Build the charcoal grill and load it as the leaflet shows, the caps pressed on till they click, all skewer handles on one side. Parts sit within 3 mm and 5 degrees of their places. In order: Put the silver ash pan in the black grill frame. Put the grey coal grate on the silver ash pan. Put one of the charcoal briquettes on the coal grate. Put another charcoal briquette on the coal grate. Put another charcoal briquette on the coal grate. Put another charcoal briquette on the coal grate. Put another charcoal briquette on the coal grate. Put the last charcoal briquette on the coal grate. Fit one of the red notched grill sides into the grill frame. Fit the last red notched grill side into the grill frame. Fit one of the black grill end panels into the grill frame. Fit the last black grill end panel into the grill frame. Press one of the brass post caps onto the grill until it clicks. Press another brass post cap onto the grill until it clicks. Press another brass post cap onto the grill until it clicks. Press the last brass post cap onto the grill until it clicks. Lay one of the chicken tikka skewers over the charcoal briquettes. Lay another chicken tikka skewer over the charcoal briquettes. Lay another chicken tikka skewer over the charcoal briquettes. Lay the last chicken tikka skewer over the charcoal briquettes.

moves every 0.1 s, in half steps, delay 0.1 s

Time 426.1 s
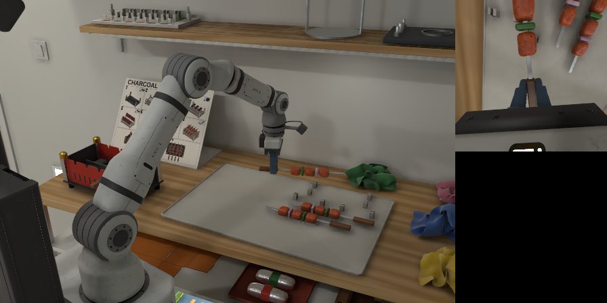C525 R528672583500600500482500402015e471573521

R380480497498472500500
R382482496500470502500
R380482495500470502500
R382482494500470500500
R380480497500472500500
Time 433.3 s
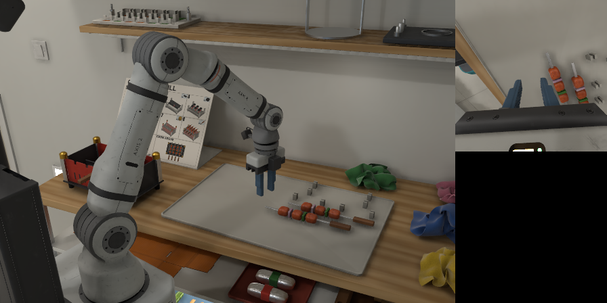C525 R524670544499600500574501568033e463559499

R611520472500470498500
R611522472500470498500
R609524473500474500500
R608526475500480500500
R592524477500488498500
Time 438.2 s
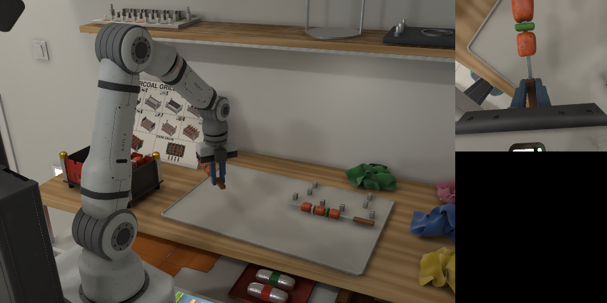C525 R484666556500600500595500531015e442552495

R388468538502530502500
R388470536500530502500
R386474536500530502500
R384478534500530502500
R384480534502530502500
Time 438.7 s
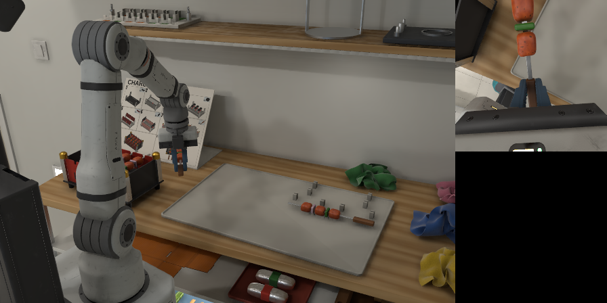C525 R456659564500600499600500506015e432550491

R384484534502530502500
R384488534502530502500
R381492533500530502500
R381496531500530502500
R381498531500530502500
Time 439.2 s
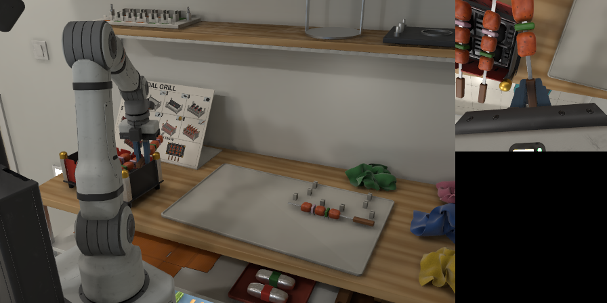C525 R427656572500600500598499480015e426550492

R381502529502530502500
R381506529502530502500
R381510529500528502500
R381516529500524502500
R385522528500520502500
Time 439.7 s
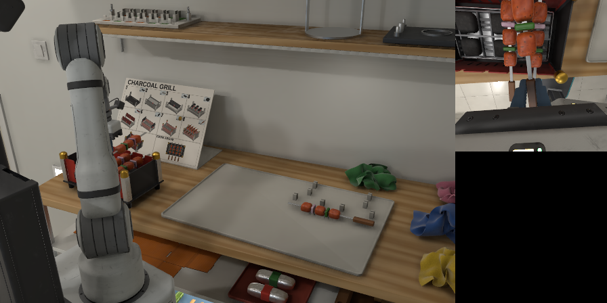C525 R398657578500600500590499456015e418552501

R402528524502514502500
R424530519502508502500
R449534513
R471534508
R486522504
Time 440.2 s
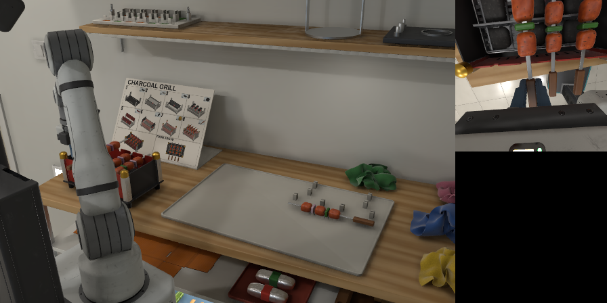C525 R376664583500600500584500446015e408557511

R496508501
hold
hold
hold
R500512500500500498500
R500522500498502498500
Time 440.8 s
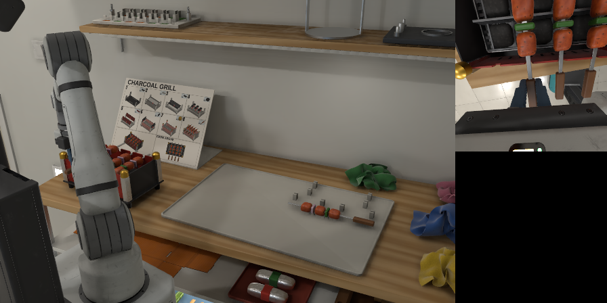C525 R374667584499600500584500446015e407558512

R500526500
R502518502
R502510500502500500500
hold
hold
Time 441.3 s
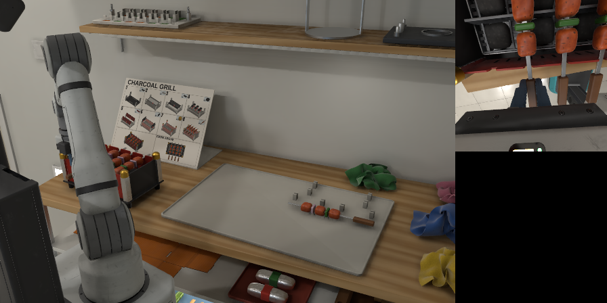C525 R375672584500600499584499445015e406560515

R500500500
hold
R500500500500500500515
R500500500500500500511
hold
hold
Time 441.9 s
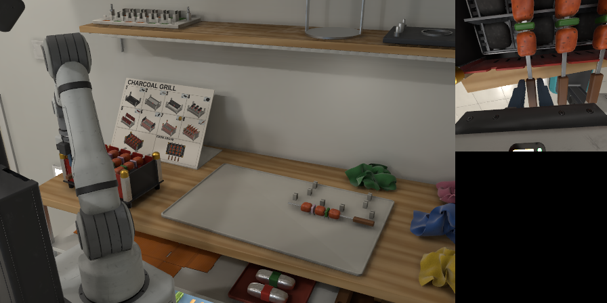C525 R375672584500600499584499445025e406560515

R500500500
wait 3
R502476500
R510452499500498500507
R533430493500494500500
R563430487500488500500
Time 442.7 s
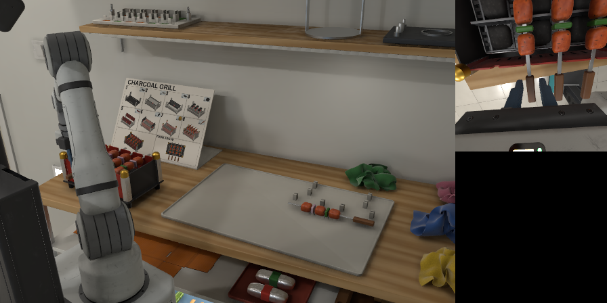C525 R376666584500600499584500446033e407559513

R591442483500482500500
R606462479500478500500
R614482476500476498500
R616494478500474498500
R618502477500474498500
